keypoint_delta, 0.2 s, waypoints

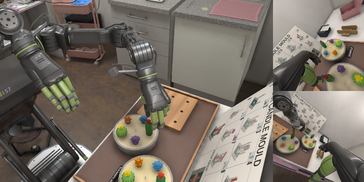R -236 426 474, 0 100 0, 79 0 -61, 96, tips 15 -12 123, 21 106 124, 4 106 125, -13 107 122, -28 104 102. L 19 578 505, -1 100 -1, -40 0 92, 44, tips 15 -18 125, 24 -76 125, 7 -76 126, -10 -40 66, -21 -39 60. Camera 738, -4 66 75, 100 6 0

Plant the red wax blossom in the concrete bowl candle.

R500500500500500500500500500 L493480504493501515506501486t500508500i500492500m500492500r500500499l500500500
